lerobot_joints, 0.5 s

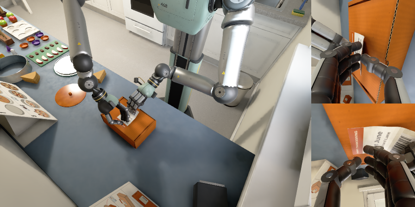R joints 90 17 -122 76 -28 27 -19, 578 37 975, -9 57 -82, -100 -2 9, 4, tips 0 -12 145, 23 10 147, 0 10 146, -23 10 146. L joints 42 27 -110 115 80 -65 25, 487 29 967, 82 -15 -55, -55 5 -83, 0, tips 0 3 141, 23 -11 147, 0 -10 145, -23 -12 146. Torso joints 878. Base. Camera 817 382 1672, -48 -32 -81, -59 81 3
{"right_j1.pos": 89.8, "right_j2.pos": 17.2, "right_j3.pos": -122.3, "right_j4.pos": 76.4, "right_j5.pos": -27.5, "right_j6.pos": 26.6, "right_j7.pos": -19.0, "right_grip.pos": 3, "right_thumb_x.pos": 0.0, "right_thumb_y.pos": -12.1, "right_thumb_z.pos": 144.9, "right_index_x.pos": 23.0, "right_index_y.pos": 9.6, "right_index_z.pos": 146.6, "right_middle_x.pos": 0.0, "right_middle_y.pos": 9.7, "right_middle_z.pos": 146.3, "right_ring_x.pos": -23.0, "right_ring_y.pos": 9.7, "right_ring_z.pos": 146.4, "left_j1.pos": 42.3, "left_j2.pos": 26.6, "left_j3.pos": -110.3, "left_j4.pos": 114.7, "left_j5.pos": 79.6, "left_j6.pos": -64.9, "left_j7.pos": 24.6, "left_grip.pos": 0, "left_thumb_x.pos": 0.0, "left_thumb_y.pos": 3.3, "left_thumb_z.pos": 141.0, "left_index_x.pos": 23.0, "left_index_y.pos": -11.4, "left_index_z.pos": 146.9, "left_middle_x.pos": 0.0, "left_middle_y.pos": -10.3, "left_middle_z.pos": 144.5, "left_ring_x.pos": -23.0, "left_ring_y.pos": -11.5, "left_ring_z.pos": 146.4, "t1.pos": 878.3, "forward.pos": 0.0, "left.pos": 0.0, "turn_left.pos": 0.0}

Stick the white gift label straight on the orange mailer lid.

{"right_j1.pos": 88.1, "right_j2.pos": 16.5, "right_j3.pos": -122.7, "right_j4.pos": 74.5, "right_j5.pos": -26.7, "right_j6.pos": 26.5, "right_j7.pos": -19.8, "right_grip.pos": 4, "right_thumb_x.pos": 0.0, "right_thumb_y.pos": -12.1, "right_thumb_z.pos": 145.0, "right_index_x.pos": 23.0, "right_index_y.pos": 10.3, "right_index_z.pos": 146.9, "right_middle_x.pos": 0.0, "right_middle_y.pos": 10.5, "right_middle_z.pos": 146.2, "right_ring_x.pos": -23.0, "right_ring_y.pos": 10.4, "right_ring_z.pos": 146.2, "left_j1.pos": 42.2, "left_j2.pos": 26.6, "left_j3.pos": -109.9, "left_j4.pos": 114.5, "left_j5.pos": 78.9, "left_j6.pos": -64.9, "left_j7.pos": 25.1, "left_grip.pos": 0, "left_thumb_x.pos": 0.0, "left_thumb_y.pos": -1.0, "left_thumb_z.pos": 138.6, "left_index_x.pos": 23.0, "left_index_y.pos": -11.3, "left_index_z.pos": 146.9, "left_middle_x.pos": 0.0, "left_middle_y.pos": -2.2, "left_middle_z.pos": 141.4, "left_ring_x.pos": -23.0, "left_ring_y.pos": -11.4, "left_ring_z.pos": 146.5, "t1.pos": 878.8, "forward.pos": 0.0, "left.pos": 0.1, "turn_left.pos": 0.0}
